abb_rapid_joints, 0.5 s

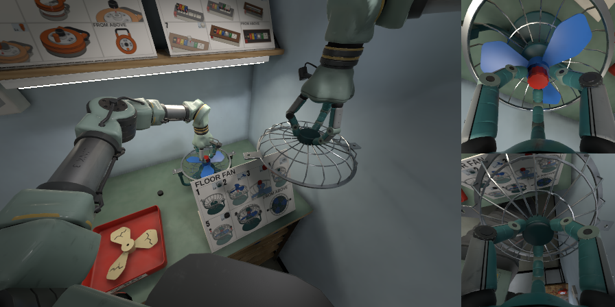R joints 136 21 -116 91 -81 104 -61, 466 -101 1330, 0 -1 -100, -6 -100 1, 41, tips 0 -28 146, 25 14 145, -25 14 145. L joints 99 29 -118 65 -97 85 -165, 619 260 1039, 0 0 -100, -99 -15 0, 38, tips 0 28 146, 23 -14 146, -23 -14 146. Torso joints 498. Base. Head 13 41. Camera 110 19 1542, 74 17 -66, 22 -98 0
T_ROB_R: MoveAbsJ [136.4,21.3,-115.6,90.6,-80.7,104.2,-61.3], vmax, fine, tool0;
T_ROB_R: g_MoveTo 40.7;
T_ROB_R: Set_thumb [0.0,-28.2,145.7];
T_ROB_R: Set_index [24.8,13.8,145.2];
T_ROB_R: Set_middle [-24.5,14.5,145.5];
T_ROB_L: MoveAbsJ [98.5,29.4,-118.5,65.5,-97.1,84.5,-164.7], vmax, fine, tool0;
T_ROB_L: g_MoveTo 38.0;
T_ROB_L: Set_thumb [0.0,27.5,145.6];
T_ROB_L: Set_index [23.1,-13.6,146.2];
T_ROB_L: Set_middle [-23.0,-13.5,145.9];
Set_torso [498.5];
Set_base [0.0,0.0,0.0];
Set_head [12.8,40.7];

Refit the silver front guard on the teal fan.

T_ROB_R: MoveAbsJ [136.4,21.2,-115.6,90.6,-80.7,104.3,-61.4], vmax, fine, tool0;
T_ROB_R: g_MoveTo 25.9;
T_ROB_R: Set_thumb [-1.0,0.7,130.7];
T_ROB_R: Set_index [-6.6,-5.8,124.3];
T_ROB_R: Set_middle [11.1,-6.8,121.5];
T_ROB_L: MoveAbsJ [98.0,29.4,-117.6,65.3,-98.0,85.2,-135.9], vmax, fine, tool0;
T_ROB_L: g_MoveTo 43.5;
T_ROB_L: Set_thumb [0.0,29.6,146.5];
T_ROB_L: Set_index [25.6,-15.2,146.2];
T_ROB_L: Set_middle [-26.1,-15.3,146.9];
Set_head [12.7,40.7];
